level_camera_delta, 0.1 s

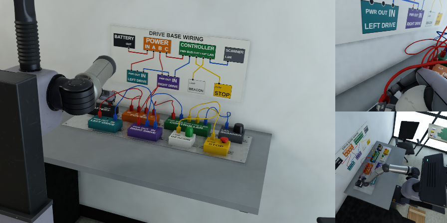R -256 662 1704, -3 74 67, 100 -1 5, 3, tips 13 28 104, 14 49 105, 5 38 53, -8 36 47. Base. Camera 735, 2 38 92, 100 -5 0

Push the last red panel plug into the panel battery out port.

R499502500500500500497t503524489i504476488m500500500r500500500 B500500500
